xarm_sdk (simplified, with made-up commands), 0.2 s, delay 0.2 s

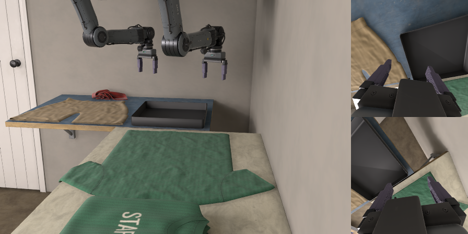R 491 -241 261, 0 0 -100, 0 -100 0, 94. L 526 201 249, 0 0 -100, 0 -100 0, 94. Base. Camera -1075 -1023 546, 81 52 -27, 54 -84 0
right.set_servo_cartesian([490.8, -240.9, 260.9, -179.9, -0.1, 0.0])
right.set_gripper_position(850)
left.set_servo_cartesian([525.9, 201.1, 249.2, -180.0, 0.1, 0.0])
left.set_gripper_position(850)
base.move(0.0, 0.0, 0.0)

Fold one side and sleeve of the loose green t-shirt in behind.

right.set_servo_cartesian([490.4, -240.4, 260.5, -180.0, 0.0, 0.0])
left.set_servo_cartesian([525.4, 201.5, 249.2, -180.0, 0.0, 0.0])
base.move(-35.5, 3.5, -14.4)
